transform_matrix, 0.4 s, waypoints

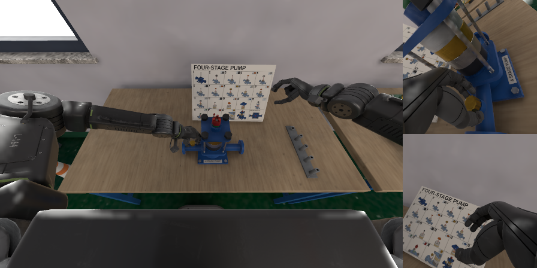R 517 -282 1092, 30 50 -81, 94 0 34, 38, tips 13 14 104, 20 65 105, 5 64 105, -8 34 55, -17 33 50. L 424 41 886, -2 0 -100, -45 89 1, 31, tips 14 -18 104, 20 -62 105, 5 -62 106, -8 -34 52, -18 -34 46. Base. Head 0 57. Camera 123 -1 1439, 54 0 -84, 0 -100 0
right matrix: -0.175 0.939 0.296 0.517 0.866 0.004 0.499 -0.282 0.468 0.343 -0.814 1.092; gripper: 0.038; thumb: 0.013 0.014 0.104; index: 0.020 0.065 0.105; middle: 0.005 0.064 0.105; ring: -0.008 0.034 0.055; little: -0.017 0.033 0.050
left matrix: -0.891 -0.454 -0.019 0.424 -0.454 0.891 0.003 0.041 0.015 0.011 -1.000 0.886; gripper: 0.031; thumb: 0.014 -0.018 0.104; index: 0.020 -0.062 0.105; middle: 0.005 -0.062 0.106; ring: -0.008 -0.034 0.052; little: -0.018 -0.034 0.046
base: 0.000 0.000 0.000
head: 0.000 0.999

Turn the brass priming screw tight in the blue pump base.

right matrix: -0.175 0.939 0.297 0.517 0.868 0.005 0.496 -0.283 0.464 0.344 -0.816 1.092; thumb: 0.013 0.013 0.104; ring: -0.008 0.035 0.055; little: -0.018 0.033 0.049
left matrix: -0.517 -0.856 -0.001 0.427 -0.856 0.517 -0.005 0.041 0.005 -0.002 -1.000 0.887; gripper: 0.020; thumb: 0.013 -0.023 0.104; index: 0.020 -0.056 0.105; middle: 0.005 -0.056 0.105; ring: -0.009 -0.034 0.055; little: -0.018 -0.033 0.050
base: 0.000 0.001 0.000
